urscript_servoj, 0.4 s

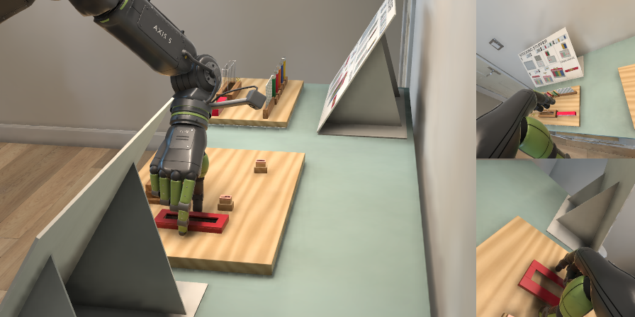R joints -40 122 2 101 88 -78 150, 337 -552 34, 0 -1 -100, -55 -83 1, 43, tips 16 7 124, 15 87 126, 6 44 74, -10 40 66, -21 39 59. L joints 119 13 -82 101 83 -98 87, 425 -37 312, 0 0 -100, -100 0 0, 96, tips 15 12 123, 21 -106 124, 4 -106 125, -13 -107 122, -28 -104 102. Torso joints 349. Base. Camera 1 -1629 530, 34 88 -34, 93 -36 0
servoj([-0.6980, 2.1314, 0.0377, 1.7553, 1.5346, -1.3557, 2.6137]) # right
rq_move(140) # right
set_thumb([0.016, 0.007, 0.124]) # right
set_index([0.015, 0.087, 0.126]) # right
set_middle([0.006, 0.044, 0.074]) # right
set_ring([-0.010, 0.040, 0.066]) # right
set_little([-0.021, 0.039, 0.059]) # right
servoj([2.0699, 0.2221, -1.4322, 1.7638, 1.4506, -1.7021, 1.5253]) # left
rq_move(0) # left
set_thumb([0.015, 0.012, 0.123]) # left
set_index([0.021, -0.106, 0.124]) # left
set_middle([0.004, -0.106, 0.125]) # left
set_ring([-0.013, -0.107, 0.122]) # left
set_little([-0.028, -0.104, 0.102]) # left
set_torso([0.349])
set_base([0.000, 0.000, 0.0000])

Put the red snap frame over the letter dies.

servoj([-0.6978, 2.1311, 0.0369, 1.7559, 1.5326, -1.3550, 2.6163]) # right
rq_move(168) # right
set_thumb([0.015, 0.014, 0.124]) # right
set_index([0.015, 0.079, 0.126]) # right
set_middle([0.006, 0.043, 0.074]) # right
set_little([-0.022, 0.040, 0.058]) # right
set_base([0.000, 0.000, 0.0002])
